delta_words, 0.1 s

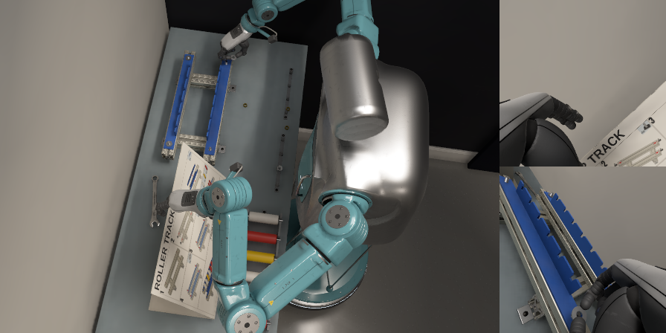R 6 1470 1074, 0 100 -1, -95 0 -31, 5, tips 18 32 107, 18 60 108, 6 44 65. L -97 1223 439, 0 100 0, 99 0 -14, 96, tips 15 12 123, 21 -106 124, 4 -106 125. Base. Camera 2365, 4 91 42, 100 -4 0

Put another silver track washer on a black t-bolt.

R left 12 down 2 away 19 tipaway 1 cw 6 close 5t500503498i501495498m500500500 L right 0 B500500500
